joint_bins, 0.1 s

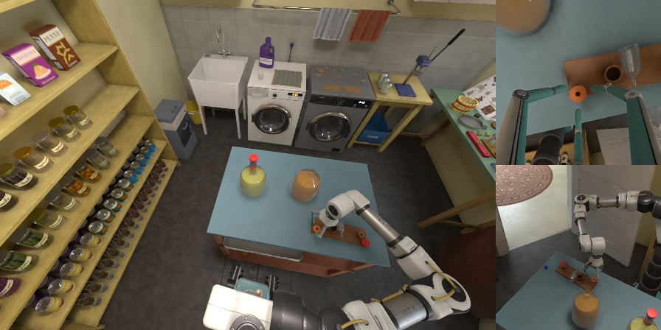R joints 71 66 -79 110 -101 86 -6, 438 -279 63, 1 -1 -100, -65 -76 0, 58, tips 0 -35 200, 30 18 199, -31 18 199. Torso joints 423. Base. Camera 54 7 1068, 56 14 -82, 24 -97 -1

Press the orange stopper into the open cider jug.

127 128 128 127 127 126 127 85 128 128 128 128 128 128 128 128 128 128 128 128 128
